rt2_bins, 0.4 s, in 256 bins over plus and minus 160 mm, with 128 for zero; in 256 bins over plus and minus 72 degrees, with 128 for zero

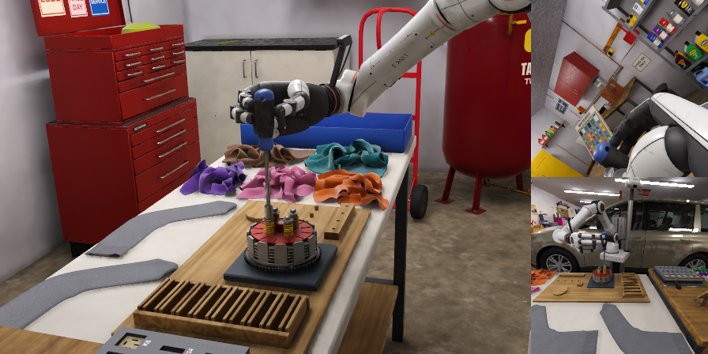R 641 161 306, -45 89 -1, 89 45 -1, 27, tips 21 41 177, 34 90 178, 9 90 178, -15 61 79, -31 59 72. Base. Camera 11 933 506, 61 -74 -30, -78 -63 -4

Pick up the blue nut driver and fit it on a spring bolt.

0 128 128 128 128 128 128 191 127 124 128 128 133 128 128 133 128 128 128 128 128 128 128 128 128 128
